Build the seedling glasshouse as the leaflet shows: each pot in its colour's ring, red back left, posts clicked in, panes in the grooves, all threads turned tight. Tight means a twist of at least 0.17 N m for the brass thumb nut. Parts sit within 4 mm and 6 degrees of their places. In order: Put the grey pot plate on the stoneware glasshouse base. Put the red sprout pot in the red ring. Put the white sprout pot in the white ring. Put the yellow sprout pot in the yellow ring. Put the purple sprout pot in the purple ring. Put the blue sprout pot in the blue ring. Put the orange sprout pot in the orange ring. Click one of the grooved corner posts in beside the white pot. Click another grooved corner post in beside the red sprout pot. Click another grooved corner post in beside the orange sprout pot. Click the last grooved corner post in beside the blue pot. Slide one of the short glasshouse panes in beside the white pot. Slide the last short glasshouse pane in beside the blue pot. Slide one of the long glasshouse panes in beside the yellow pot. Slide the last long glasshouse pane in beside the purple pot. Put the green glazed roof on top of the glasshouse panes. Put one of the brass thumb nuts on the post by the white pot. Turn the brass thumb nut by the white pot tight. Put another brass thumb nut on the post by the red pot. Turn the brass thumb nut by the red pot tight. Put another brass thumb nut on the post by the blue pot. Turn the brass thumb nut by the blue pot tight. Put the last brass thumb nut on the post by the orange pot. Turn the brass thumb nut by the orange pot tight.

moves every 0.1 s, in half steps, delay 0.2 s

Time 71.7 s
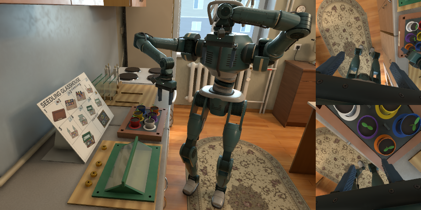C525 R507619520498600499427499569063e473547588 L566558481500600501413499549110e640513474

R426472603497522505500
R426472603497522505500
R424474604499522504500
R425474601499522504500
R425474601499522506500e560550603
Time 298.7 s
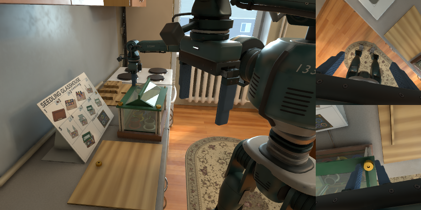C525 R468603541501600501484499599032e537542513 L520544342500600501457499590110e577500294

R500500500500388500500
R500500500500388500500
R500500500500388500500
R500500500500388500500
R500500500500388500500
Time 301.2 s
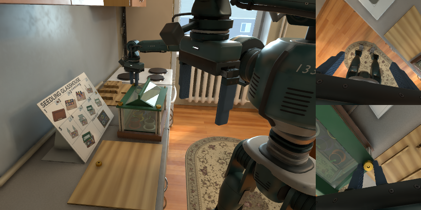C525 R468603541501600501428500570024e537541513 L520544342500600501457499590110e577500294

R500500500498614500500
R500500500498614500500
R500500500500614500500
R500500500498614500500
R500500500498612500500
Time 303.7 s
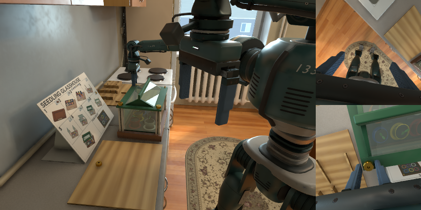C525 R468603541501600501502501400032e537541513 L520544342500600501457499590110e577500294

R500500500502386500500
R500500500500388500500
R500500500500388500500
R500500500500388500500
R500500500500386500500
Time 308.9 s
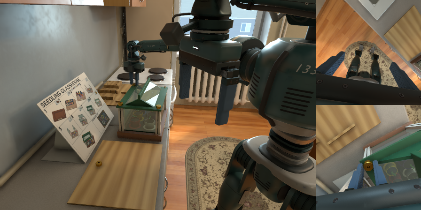C525 R468603541501600501594500467023e537541513 L520544342500600501457499590110e577500294

hold
R500500500500514500500
R500500500500528500500
R500500500500534500500
R500500500500534500500
R500500500500522500500
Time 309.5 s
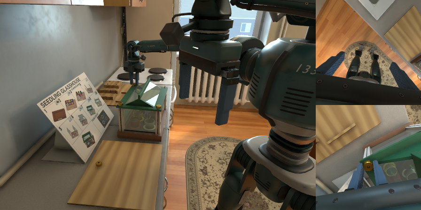C525 R468603541501600501590500456023e537541513 L520544342500600501457499590110e577500294

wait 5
R500498500
hold
hold
R500498500500508500500
R500498500500516500500
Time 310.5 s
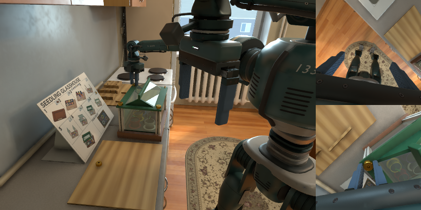C525 R468603541501600501584500445023e537540513 L520544342500600501457499590110e577500294

R500498500500518500500
R500498500500516500500
R500498500500512500500
hold
hold
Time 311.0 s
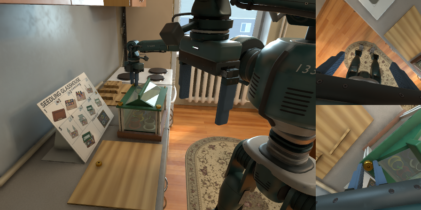C525 R468603541501600501577500437023e537541513 L520544342500600501457499590110e577500294

hold
hold
hold
R500496500
hold
hold
R500496500500502500517
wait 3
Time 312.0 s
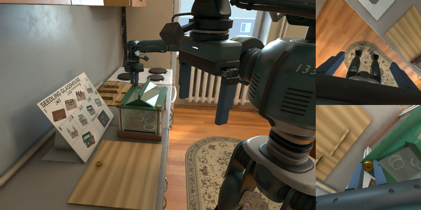C525 R468603541501600501576500435028e537541513 L520544342500600501457499590110e577500294

hold
hold
hold
R500500500
R500492500
R500478500
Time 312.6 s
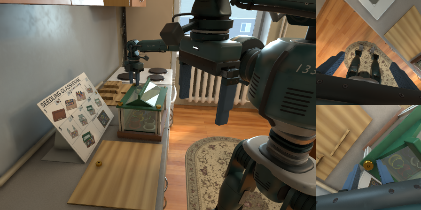C525 R468602541501600501576500435040e537541513 L520544342500600501457499590110e577500294

R500468500
R500464500
R500472500
hold
hold
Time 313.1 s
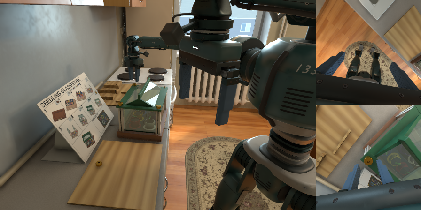C525 R468595541501600501576500435040e537539513 L520544342500600501457499590110e577500294

hold
R500500500
hold
B503504505
B509512513
B515521522
B520527529
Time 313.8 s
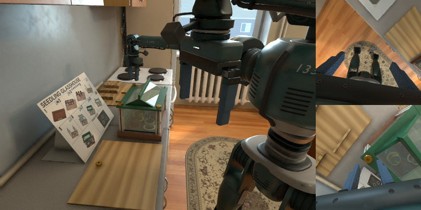C525 R465595537501600500577500436040e535539509 L521544339500600500456500590110e578500291

B522531533
B523532534
B522530532
B519525528
R500500502 B514519521
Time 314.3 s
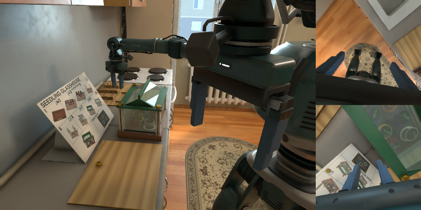C525 R446595499501600501584500446040e519540481 L525544308500600501446499584110e588500268

B508511513
hold
hold
hold
hold
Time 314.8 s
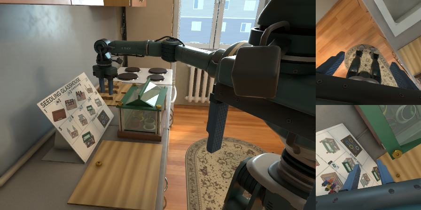C525 R441595485501600501586500449040e514539470 L528544298500600501442499581110e592500261

hold
hold
hold
R500508488500484500500
R501516473500464500500
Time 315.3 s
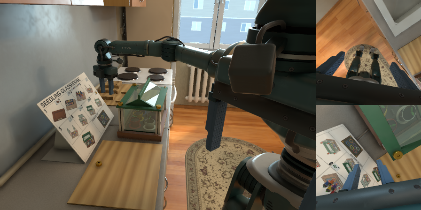C525 R441595486501600501586500449040e514539470 L528544299500600501442499581110e592500261

R502524455500442500500
R502532443500424500500
R501536439500416500500
R501536437500416500500
R501536437500416500500
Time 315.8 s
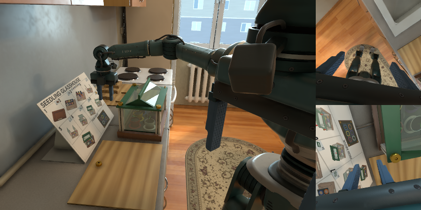C525 R441602474501600501600499503040e515537471 L528544298500600501442499581110e592500261

R501536437500416500500
R501536437498416500500
R502536435498414500500
R502536435500414500500
R501536437500416500500
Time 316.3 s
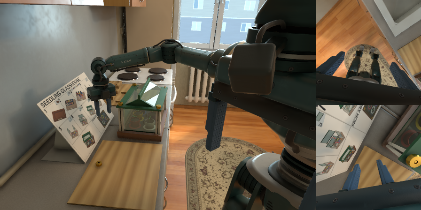C525 R441612457501600501568498573040e513542470 L528544298500600501442499581110e592500261

R501536437500416500500
R501536437500416500500
R502536435498414500500
R502536436498416500500
R502536436500414500500
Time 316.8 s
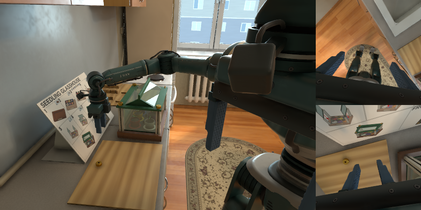C525 R442622439501600501496499600040e510554466 L528544298500600501442499581110e592500261

R501536437500414502500
R501536437500416500500
R501536439500420500500
R501528451500434500500
R502518465498454500500
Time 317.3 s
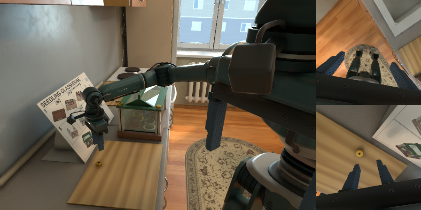C525 R442631423501600502427499568040e506565458 L528544298500600501442499581110e592500261

R501510484498476500500
R499504496
hold
R500500500500500500500
hold
R500502500
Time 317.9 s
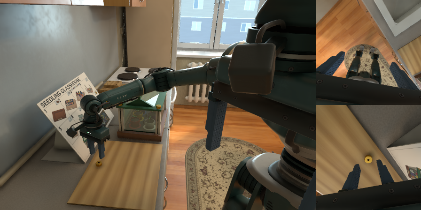C525 R442634418500600501414500550040e505567456 L528544298500600501442499581110e592500261

R502512500
R502524502
R500538502
R500544502502500500500
R502540502
R500528502
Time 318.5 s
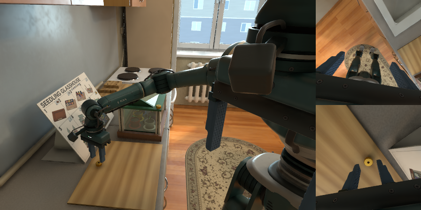C525 R443641418501600502414500550040e505570455 L528544298500600501442499581110e592500261

R500514502
hold
hold
R500500500500500500460
hold
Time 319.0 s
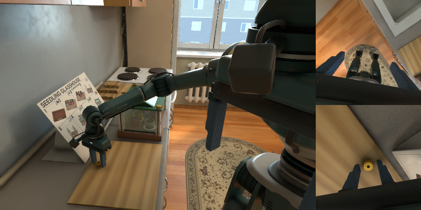C525 R443645419501600502414500550040e505572454 L528544298500600501442499581110e592500261

hold
hold
hold
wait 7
R500484500
R500462500
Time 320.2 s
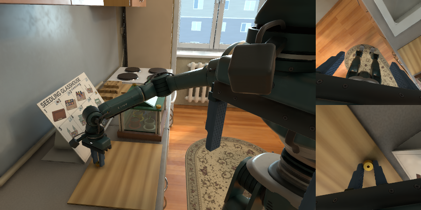C525 R443645419501600502414500550024e505572454 L528544298500600501442499581110e592500261

R501426504
R503398508500498500500
R509380515500496500500
R514378522500494498500
R520378533500492498500
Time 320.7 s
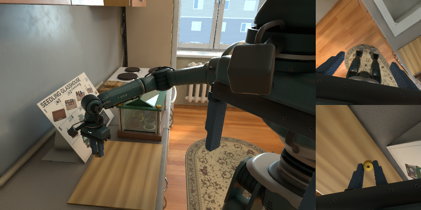C525 R443628420500600502413499550024e506562460 L528544298500600501442499581110e592500261

R526384544500490498500
R536396562500486500500
R543410577500482500500
R551430590500478498500e576364539
R559450601500476498500e585382529
